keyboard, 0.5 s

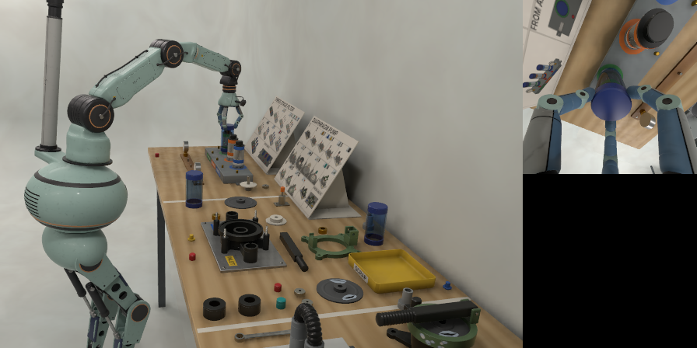R -124 481 2215, 0 100 -2, -96 -1 -28, 51, tips 0 -32 146, 31 18 146, -28 18 146. Base. Camera 641, 2 30 95, 100 -5 0

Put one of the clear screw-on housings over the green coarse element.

> f1 e30 x15
